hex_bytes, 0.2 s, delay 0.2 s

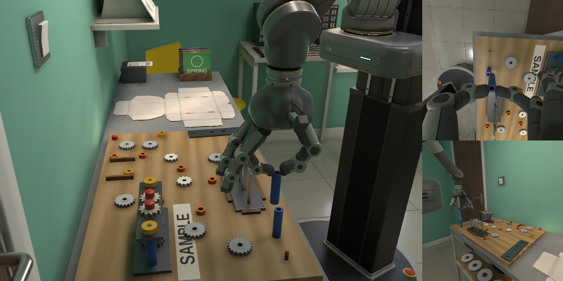R 124 381 661, 0 100 -1, -99 0 -13, 10, tips 0 -19 158, 30 99 174, 0 14 160, -30 99 174. Base. Camera 555, 0 43 90, 100 0 0

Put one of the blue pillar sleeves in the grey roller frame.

5F78607D2800800800FFF800800800800800800800800800800800800800800800
